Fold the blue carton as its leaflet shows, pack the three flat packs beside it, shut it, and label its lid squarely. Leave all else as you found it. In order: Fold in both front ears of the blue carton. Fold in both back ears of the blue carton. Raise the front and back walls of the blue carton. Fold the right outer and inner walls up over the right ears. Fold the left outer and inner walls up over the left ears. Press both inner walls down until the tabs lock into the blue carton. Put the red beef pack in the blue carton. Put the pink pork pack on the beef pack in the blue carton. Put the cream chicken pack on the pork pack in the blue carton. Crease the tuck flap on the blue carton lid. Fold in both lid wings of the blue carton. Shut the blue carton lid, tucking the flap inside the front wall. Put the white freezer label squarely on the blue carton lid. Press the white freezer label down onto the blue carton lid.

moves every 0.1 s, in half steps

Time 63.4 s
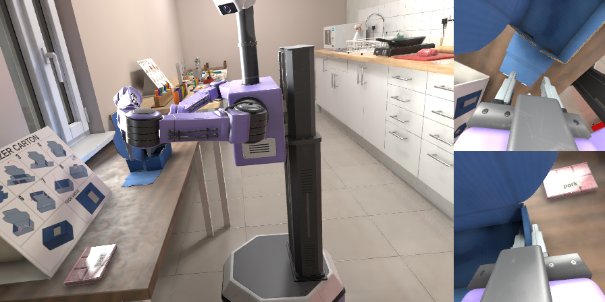C519 R401605590431572504503498600014e486553656 L410589520499600501591501541054e442543444

L494508420499414497500e529484436
L489516433499416497500
L486518440500416500500
L484520444500416500500
L484520444500416500500e524488462
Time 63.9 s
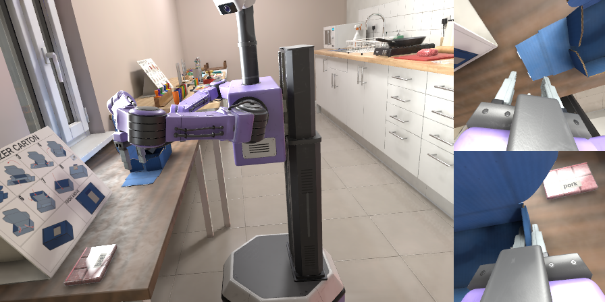C519 R401605590431572504503497600014e486553656 L409591506499600500554500584054e448540433

L484522444501416498500e523492464
L484528444501418498500e520502467
L485548446501432498500
L489568454500448500500
L492566466498468499500
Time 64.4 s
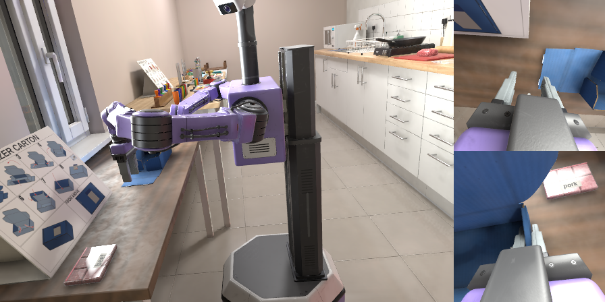C519 R401605590431572504503497600014e486553656 L407599496499600500509500600054e452540426

L493550480498482499500
hold
hold
hold
L498504499
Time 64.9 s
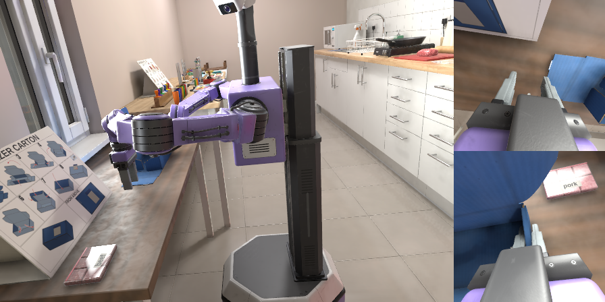C519 R401605590431572504503497600014e486553656 L406603494499600500504500600054e452542425

hold
hold
hold
hold
hold
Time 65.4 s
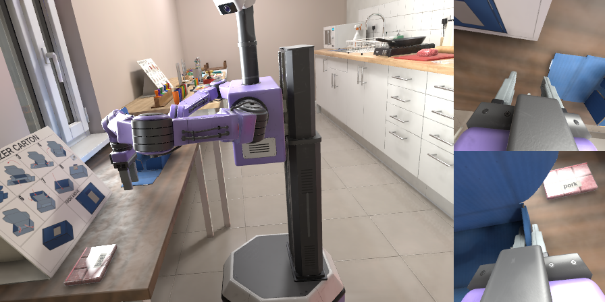C519 R401605590431572504504497600014e486553656 L406604494499600500504500600054e452542425

L496502500
L493504501
hold
hold
hold
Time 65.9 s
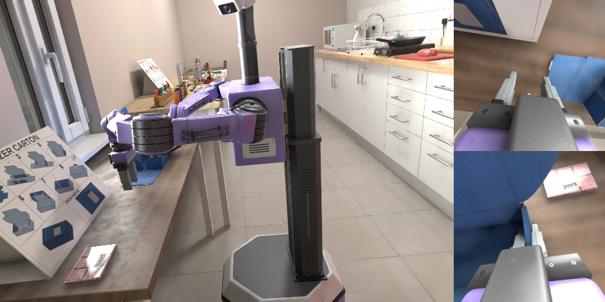C519 R401605590431572504504497600014e486553656 L406604494499600500504500600054e452542425

hold
L497528501500502500500
L497548503501504498500e496528498
L497550501
hold
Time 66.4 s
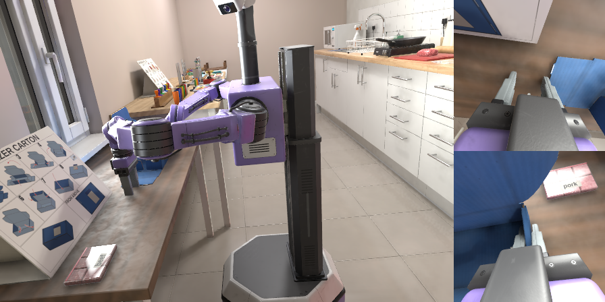C519 R401605590431572504504497600014e486553656 L406609494500600500505500600054e451545425

L497514503
L498506506
L497506512
L499506519
L499506519
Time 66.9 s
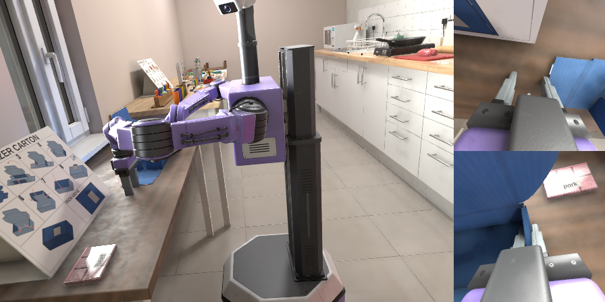C519 R401605590431572505504497600014e486553656 L406610496500600500506500600053e451545426

L498504514
L498496510
L498486510
L497470512
L498458516504500500500
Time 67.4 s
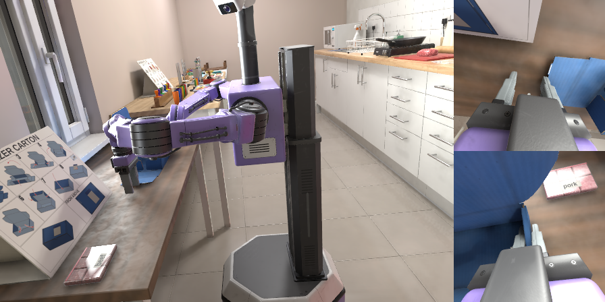C519 R401605590431572505504497600014e486553656 L406607496500600499505501600052e451544427

L499456523513500499500
L500460530527500498500e512508481
L500476541545500497500
L502494548557500498500
L501512550560502497500
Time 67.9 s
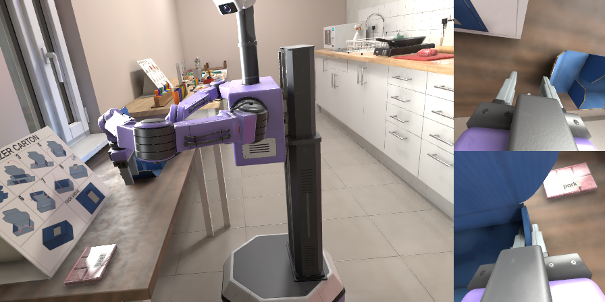C519 R401605590431572505504497600014e486553656 L406601502501598522505478597053e453545423

L502528548553502498500
L497526533538502498500
L498520521524500499500
hold
hold
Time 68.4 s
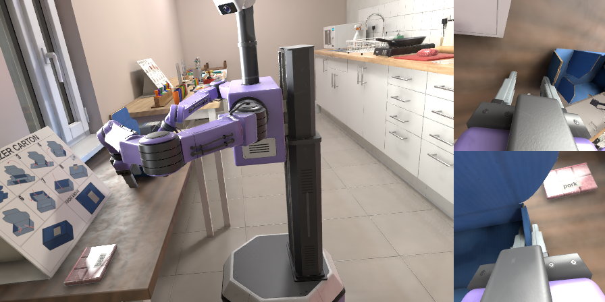C519 R401605590431572505504497600014e486553656 L406605507502591542505458590053e456552418

hold
hold
L499496513512500498500
L499490523523502497500
L500480537536502497500e511526489
